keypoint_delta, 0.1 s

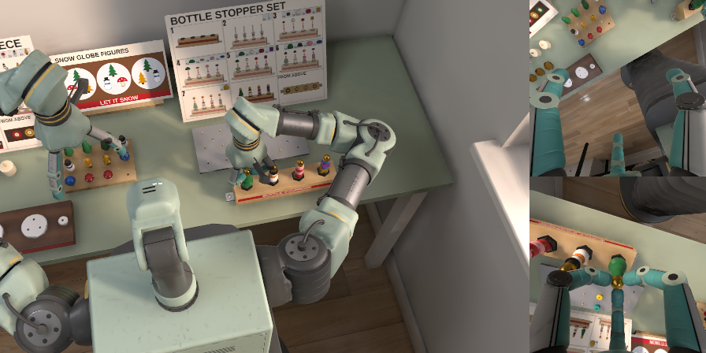R -9 1199 652, 0 100 0, -100 0 3, 18, tips 0 -18 131, 15 8 132, -14 8 132. L -333 940 539, 0 100 0, 98 0 22, 142, tips 0 82 147, 71 -41 147, -71 -41 147. Base. Camera 1315, 3 88 47, 100 -3 0

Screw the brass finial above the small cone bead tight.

R500500500492501524508501476t500500500i500500500m500500500 L500500500 B500500500
